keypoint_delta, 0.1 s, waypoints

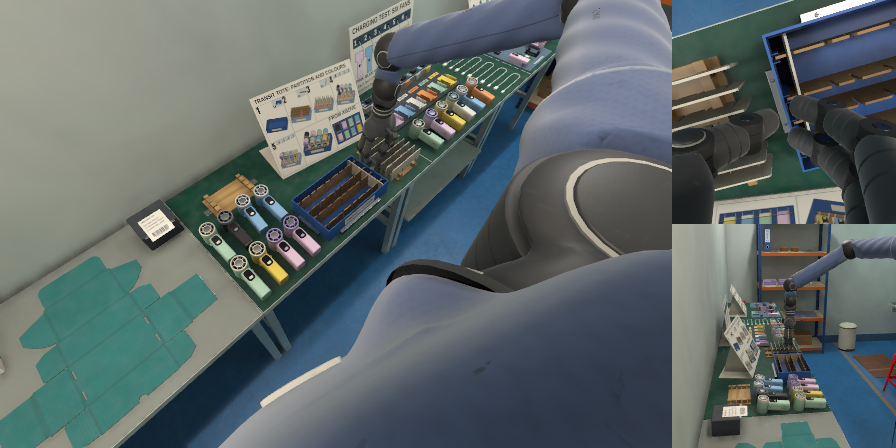R 131 795 806, -3 100 -3, -90 -4 -44, 8, tips 0 -16 176, 15 14 178, -15 15 178. Base. Camera 1722, 0 83 55, 100 0 0

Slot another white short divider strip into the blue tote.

R494500539501500494505501513t500500500i500500500m500500500 B500500500
